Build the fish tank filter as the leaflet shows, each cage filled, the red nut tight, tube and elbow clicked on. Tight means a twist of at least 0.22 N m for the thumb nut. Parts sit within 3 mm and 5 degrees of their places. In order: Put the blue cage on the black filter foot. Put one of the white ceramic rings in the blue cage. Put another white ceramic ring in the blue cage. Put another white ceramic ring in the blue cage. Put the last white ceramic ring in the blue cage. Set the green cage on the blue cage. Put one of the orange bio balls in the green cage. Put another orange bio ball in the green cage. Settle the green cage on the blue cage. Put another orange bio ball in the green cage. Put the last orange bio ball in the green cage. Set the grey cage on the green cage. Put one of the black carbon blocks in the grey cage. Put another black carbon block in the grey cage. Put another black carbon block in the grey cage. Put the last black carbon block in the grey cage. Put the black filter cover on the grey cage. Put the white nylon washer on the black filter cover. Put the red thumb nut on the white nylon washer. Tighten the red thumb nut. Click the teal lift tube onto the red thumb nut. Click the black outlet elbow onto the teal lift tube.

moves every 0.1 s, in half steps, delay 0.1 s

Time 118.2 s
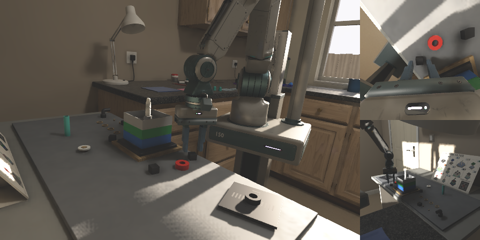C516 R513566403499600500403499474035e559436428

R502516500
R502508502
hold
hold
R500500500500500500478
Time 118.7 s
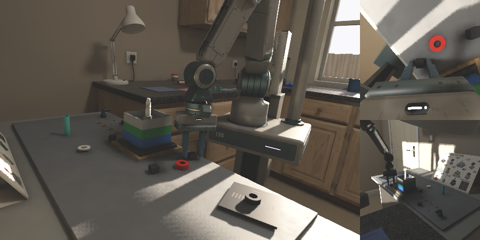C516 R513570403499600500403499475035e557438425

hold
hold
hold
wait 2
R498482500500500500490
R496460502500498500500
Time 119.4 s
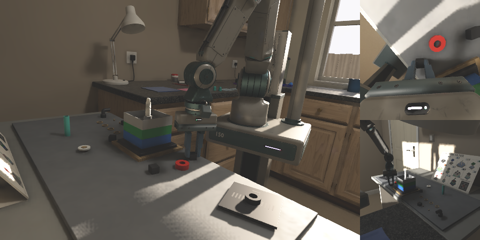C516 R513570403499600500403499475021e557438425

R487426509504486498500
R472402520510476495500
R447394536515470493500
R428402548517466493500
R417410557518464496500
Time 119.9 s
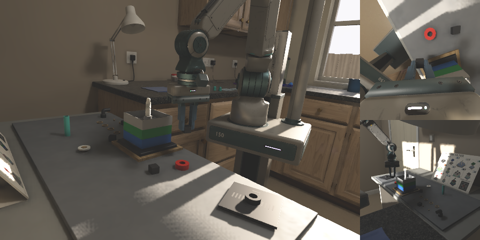C516 R506548408502600507409504458021e561431437

R415424557518466498500
R428472550516470497500
R445522538514474497500
R470544520510482499500
R490538505
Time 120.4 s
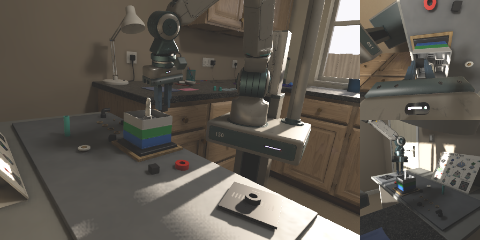C516 R488540421501598521424515437021e555432437

R500522502
hold
hold
hold
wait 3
R500504500
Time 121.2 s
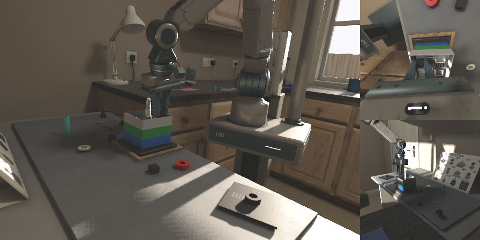C516 R488544421501598522425515436021e553434434

R500508500
R500510500
R500510500
R500510500
R500510500
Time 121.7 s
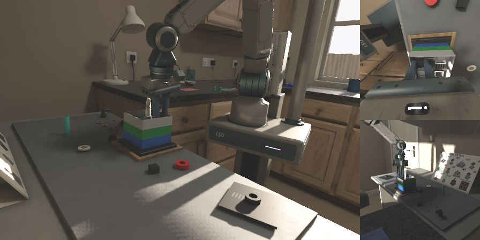C516 R488546421501598522425515436021e553435433

R500506498
R500506496498500502500
R500506498488500501500
R500506502476500502500
R500506504470500501500
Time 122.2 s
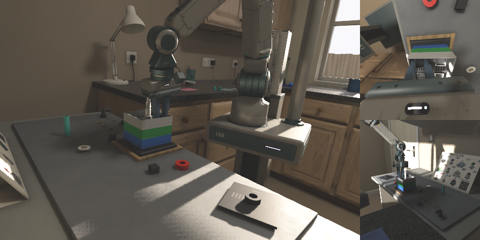C516 R488548421500599517425511435021e552435433

R500508504470500501500
R500506502482500500500
hold
hold
R500502500500500500500
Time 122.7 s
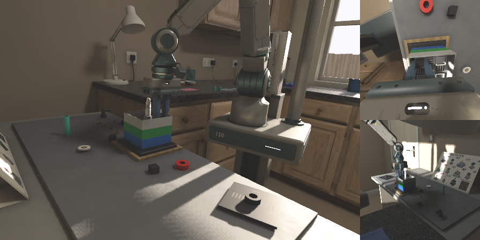C516 R488549421499600500425499434021e551432442

hold
hold
R500502500502500500510
R500502500502500500503
hold
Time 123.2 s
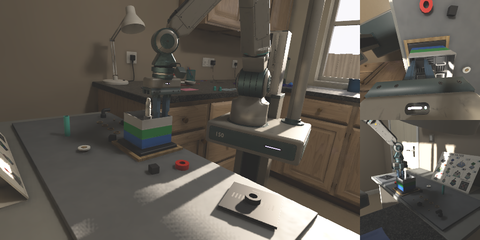C516 R488549421499600500425499434030e551432442

hold
hold
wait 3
R500492500
R500480500
R500460500
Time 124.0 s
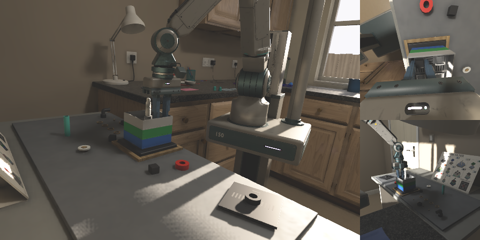C516 R488548421499600501425499434024e551432442

R501446492
R500454458498502500500
R497478417500506500504
R497516389500512500500
R500544382500514500508
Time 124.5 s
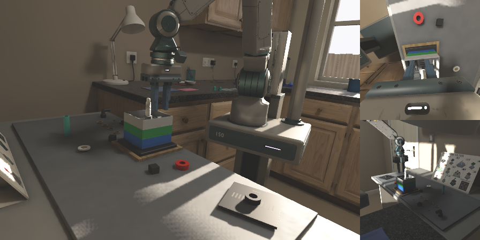C516 R487539410499600500423499437028e554430443

R501566388500514500500
R503578394500514500500
R504578410498514500500
R502572430498510500500
R499554462
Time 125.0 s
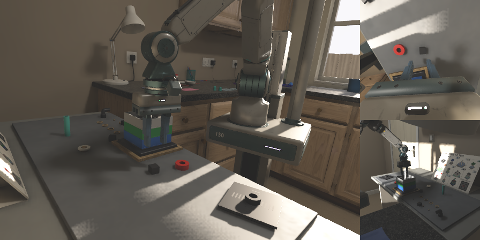C516 R487556383499600501415499447035e549443420

R499538486
hold
R500506502
hold
hold
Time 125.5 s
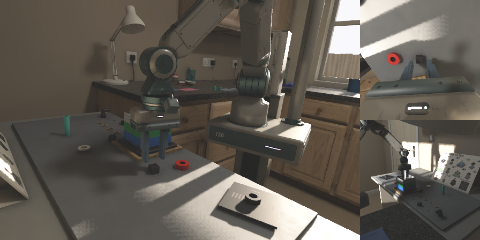C516 R487563380499600500415499447035e547448414

hold
R500506500500502500500
R500514500
R500522498
R500526498
R500524500
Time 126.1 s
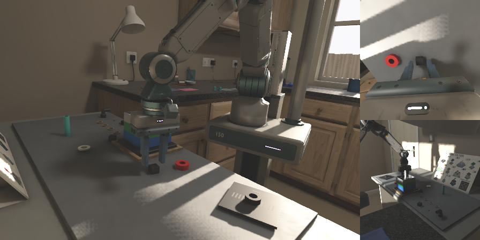C516 R487566380499600500414499448035e546450413

R500516500
R500506500
R500502500
hold
R500500500500500500478
hold
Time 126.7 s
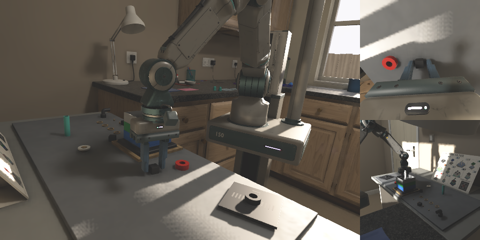C516 R487570380499600500414499448035e545451412

hold
hold
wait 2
R500482502500500500490
R498460506500500502500
R492430525501496506500
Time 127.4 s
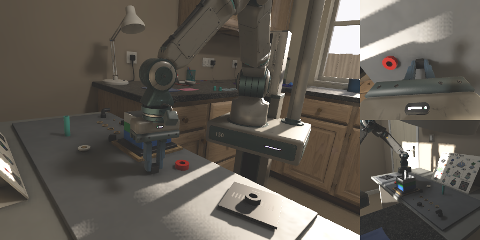C516 R487568380499600500414499448021e545451412

R484410551503492510500
R476400574503488514500
R471404588503488516500
R468410594505488516500
R468422592505488516500
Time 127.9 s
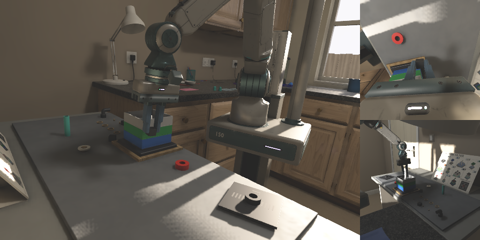C516 R483546394489599501419491442021e553437427

R473466578503488514500
R479514560503488512500
R485540533501494508500
R495538512
R500522502500500502500
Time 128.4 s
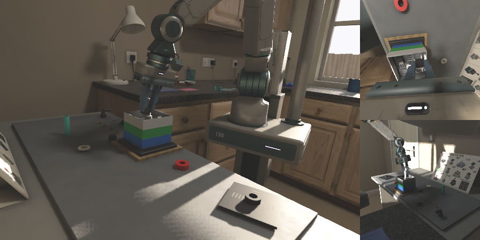C516 R477541412478597501426484434021e556431439

hold
hold
hold
hold
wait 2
R502504498
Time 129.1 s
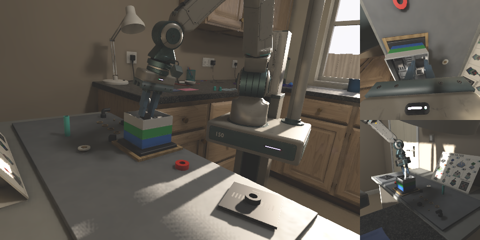C516 R477544412477597501427483434021e555432437

R504508496
R504512496
R502510498
R500510500
R500508502
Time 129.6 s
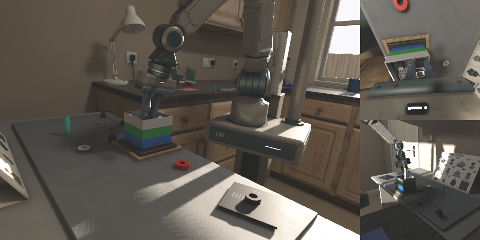C516 R478546411477597501427483434021e555433436

R502508500
R504506500500500498500
R502506500499500488500
R500506500498500476500
R496508498499500470500
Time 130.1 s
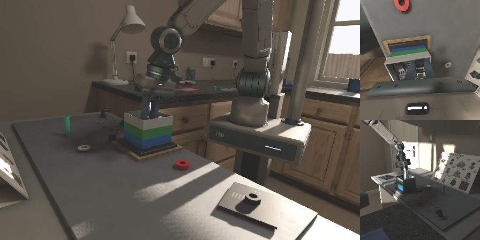C516 R478548412482598501426487434021e553433435

R496508498498500472500
R498506500498500482500
hold
hold
R500500500
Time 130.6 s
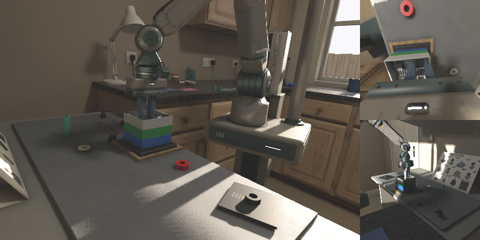C516 R478549411499600500425499434021e544437434

hold
hold
R500500500500500500510
R500500500500500500503
hold
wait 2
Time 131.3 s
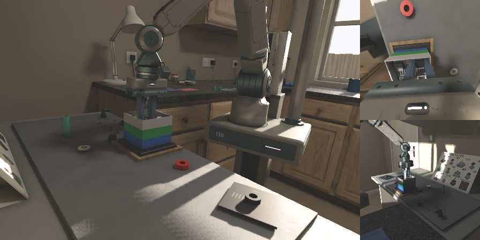C516 R478549411498600500425499434024e545437434

hold
hold
R500492500
R500482500502500500500
R500464500
R496452502500502500500
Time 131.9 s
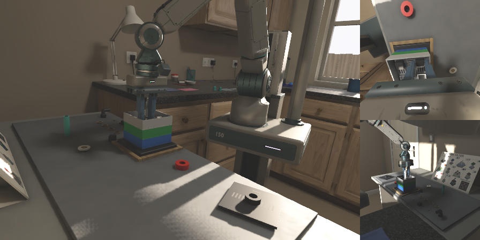C516 R478546411498600500424499435024e545436435

R467444505496508498500
R437446513494516496505
R409462533489530491500
R399482552485540489508
R402512572481546488500
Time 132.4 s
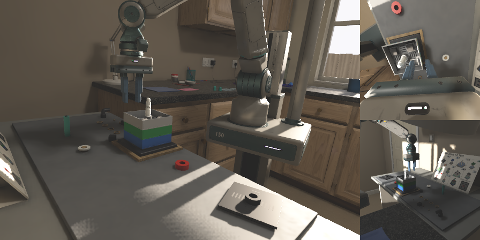C516 R464534416502600494415499447036e542436437

R413542575481546490500
R441578557480546494500
R465602533480544496500e438540503
R489604513484536497500
R498590506488526499500
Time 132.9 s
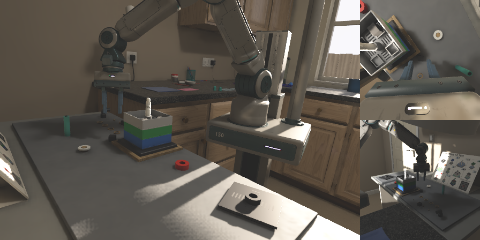C516 R447551431503597476401500485036e521446439

R502562500494514501500
R502536500498506502500
R500516498
hold
R500500500500500500500
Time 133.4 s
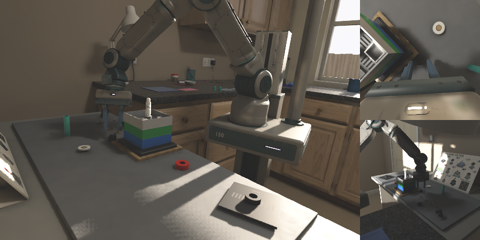C516 R447563431501596472400499494036e515451439

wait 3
R500506500
R500514500
R500522500
R500526500
R502522500
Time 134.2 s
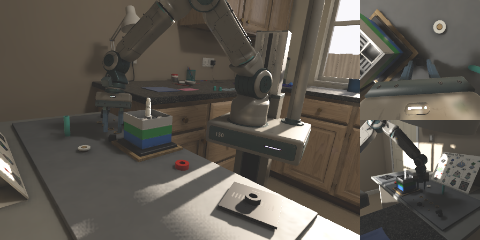C516 R447565431501596472400499494036e514453439

R500516500
R500508498
hold
hold
R502500500500500500478
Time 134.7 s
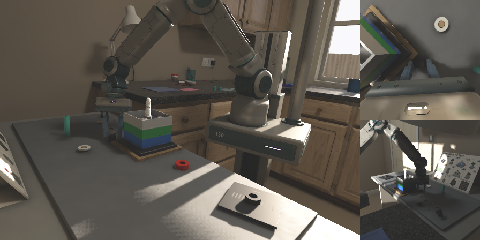C516 R447569430501596472400499494036e512454439

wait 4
R500500500500500500490
hold
hold
R500484500500498500500
R500466500498496500500
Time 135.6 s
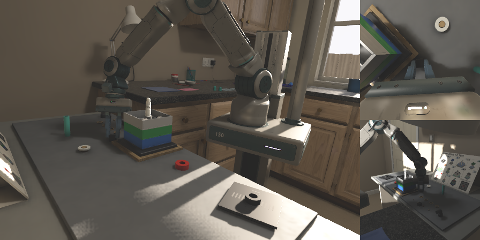C516 R448569431501596472400499494021e512454439

R500432500496484504500
R504404498492470505500
R512380497487456507500
R527378492485448507500
R556400483483446507500
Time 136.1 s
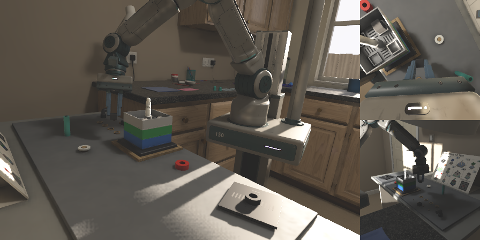C516 R449547430504594466405494470021e520446444

R583434471484448505500
R585488471484454503500
R568530476488464501500
R537546487492480499500
R514534495498492500500
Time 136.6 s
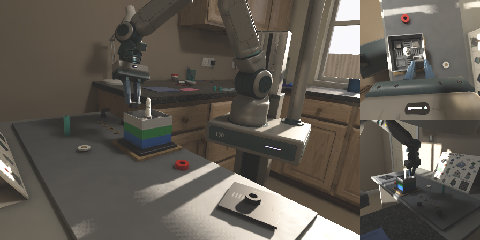C516 R467540424516589458424484437021e530437451

R502518500
hold
hold
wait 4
R498506500
R498510498
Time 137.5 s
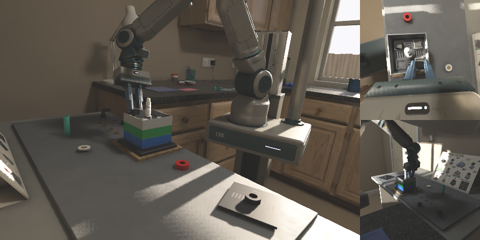C516 R468543423517589458425484436021e528438450

R498512498
R500510500
R500510500
R500510500
R500508502
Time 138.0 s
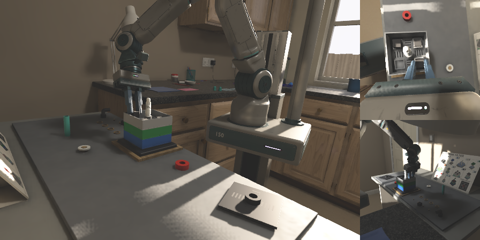C516 R467546423517589458425484436021e527439450

R500504504
R500504502512500499500
R500508498524500500500
R500508496530500499500
R500508496528500498500
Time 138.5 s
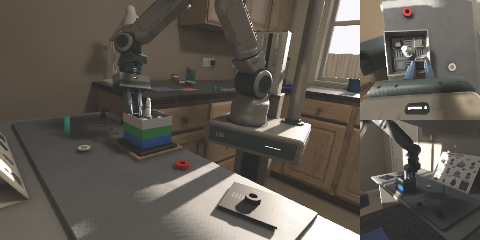C516 R467548423517592466425490435021e527440447

R498504498520500500500
hold
hold
hold
hold
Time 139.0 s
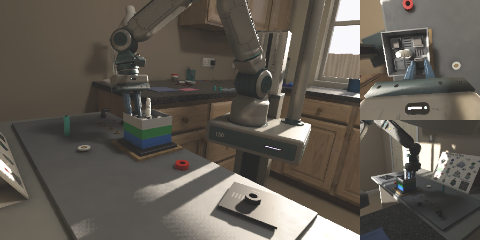C516 R467548423518596479425499434021e528441442

R500502500500498500510
R500502500500498500503
R500502500500500500500
hold
hold
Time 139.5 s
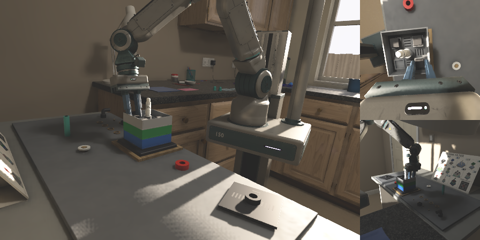C516 R467549423518596479425499434024e528441442

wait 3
R500490500
R500478500
R500456502
R495444508
R475454538500498500500
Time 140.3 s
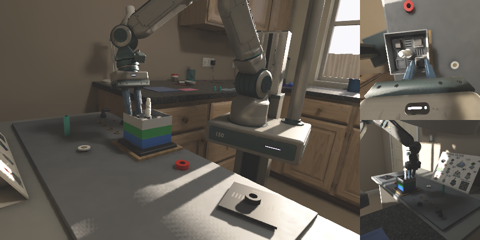C516 R467544423518596479425499434024e530439443

R452480574502494502503
R443510602504490502500
R448530612506488504506
R456546617505488506500
R462554617505488506504
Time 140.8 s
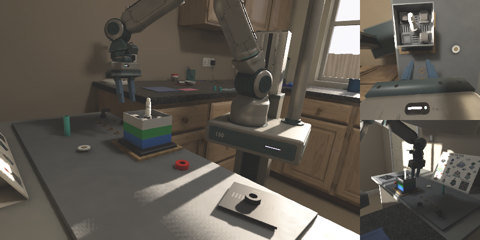C516 R457541442517597482429500429031e524441449

R464558617505488506500
R466558614507488507500
R471558602505488506500
R477556584504490504500
R486546551
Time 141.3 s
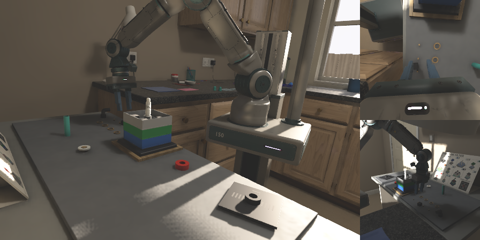C516 R448556472514598489437500422035e510449457

R495534518
R500518500
hold
hold
hold
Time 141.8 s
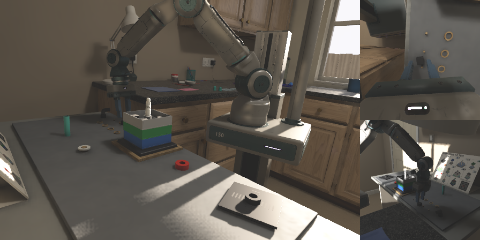C516 R447563478513599490439500421035e505454459

hold
hold
R500506500
R500514498
R502522498
R502526498
